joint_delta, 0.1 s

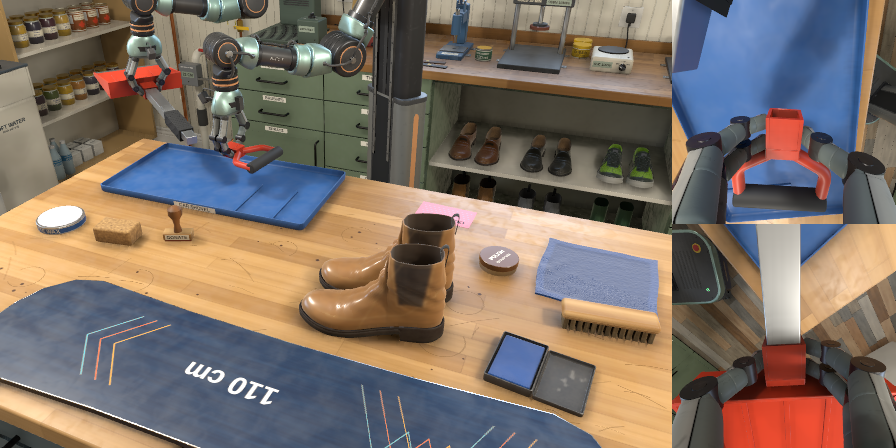R joints 45 -13 57 -15 -101 5, 637 -144 1064, 3 -9 -100, 100 2 3, 31, tips 0 -24 144, 12 24 146, -12 24 146. L joints 24 -5 80 -5 -105 28, 545 207 993, -1 1 -100, -89 -46 0, 26, tips 0 22 144, 12 -21 146, -12 -22 146. Torso joints 908. Base. Camera 1012 1444 1550, -45 -73 -51, -85 53 0

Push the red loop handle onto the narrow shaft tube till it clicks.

R467506582475451476485t500535482i500469486m500473490 L576506412502510404485t500466481i500528488m500530487 B500500500
